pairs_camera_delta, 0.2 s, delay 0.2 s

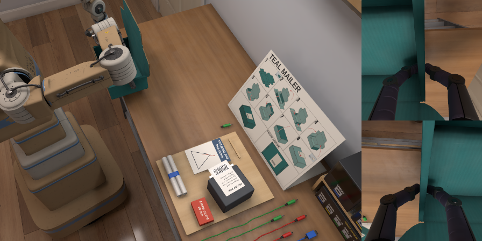R -196 -147 1385, 19 47 86, -40 -76 51, 2, tips 0 -9 145, 0 10 145. L -290 -331 1507, 19 47 86, -39 -77 51, 2, tips 0 10 145, 0 -9 145. Base. Camera 1910, -1 -55 -84

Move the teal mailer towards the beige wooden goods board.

R: position x=-1 y=-14 z=-20 grip=-2 thumb thumb_x=+0 thumb_y=+30 thumb_z=-20 index index_x=+0 index_y=-42 index_z=-31 | L: position x=-1 y=-13 z=-21 rotation rx=+0.0 ry=-0.1 rz=+0.0 grip=-2 thumb thumb_x=+0 thumb_y=-30 thumb_z=-19 index index_x=+0 index_y=+42 index_z=-32 | base forward=+0 left=+0 turn_left=+0.0
